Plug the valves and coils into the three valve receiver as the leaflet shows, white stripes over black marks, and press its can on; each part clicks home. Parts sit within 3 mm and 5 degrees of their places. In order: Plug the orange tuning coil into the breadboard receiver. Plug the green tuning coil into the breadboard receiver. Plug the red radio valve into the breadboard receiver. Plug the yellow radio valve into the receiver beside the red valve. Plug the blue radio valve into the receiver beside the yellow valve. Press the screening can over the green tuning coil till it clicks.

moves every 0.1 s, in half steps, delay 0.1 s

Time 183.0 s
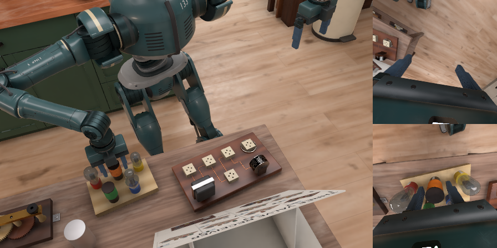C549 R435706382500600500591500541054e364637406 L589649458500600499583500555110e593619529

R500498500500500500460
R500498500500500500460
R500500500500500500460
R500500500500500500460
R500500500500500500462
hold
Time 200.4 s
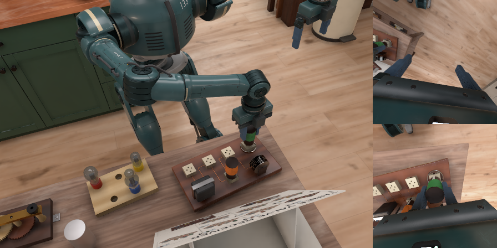C549 R541699406500600500591500542036e467629393 L589649458500600499583500555110e593618529

R500508500
hold
hold
R500506500
R500512500
R500516500
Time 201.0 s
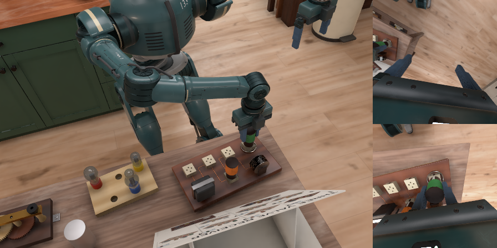C549 R541701406500600500591500542036e468630393 L589649458500600499583500555110e593618529

R500516500
R500520500
R500522500
hold
R498522500
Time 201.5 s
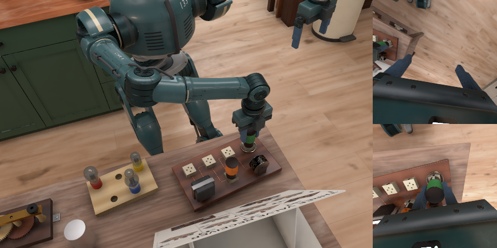C549 R541702406500600500591500542036e468631393 L589649458501600499583500555110e593618529

hold
hold
R498512500
R498504500
R498498500
R498494500
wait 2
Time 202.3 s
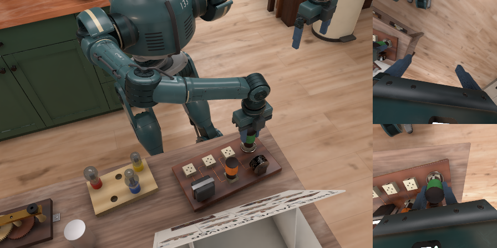C549 R541702406500600500591500542036e468631393 L589649458500600500583500555110e593619529

R498496500
R498498500500500500514
hold
hold
hold
R500498500
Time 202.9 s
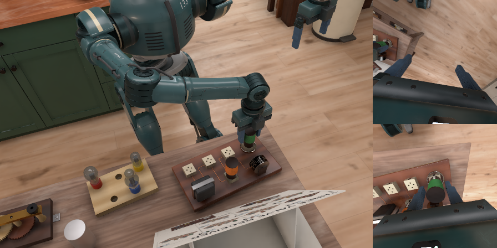C549 R541701406500600500591500542050e468630393 L589649458500600499583500555110e593618529

R500480500
R500458500
R500430500
R494414498500500500507
R465428489
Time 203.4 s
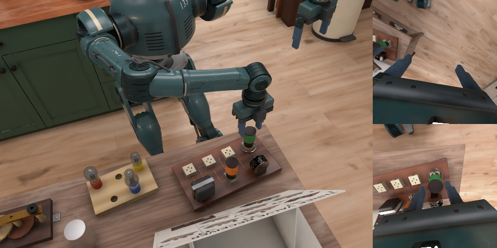C549 R541690406500600500591500542050e467626393 L589649458500600499583500555110e593618529

R431458483
R407482475e412476462
R398494475e402482463
R396500475e400490469
R396502475
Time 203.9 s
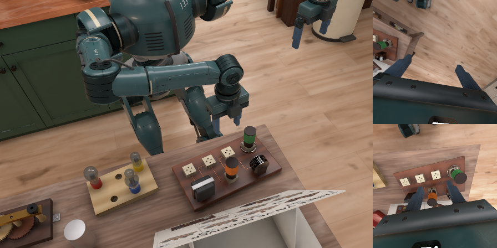C549 R519681401501600500591500542057e448618385 L589649458500600499583500555110e593619529

R394502472
R394502472
R392502474502502502500
R394502474
R394500472e391508514
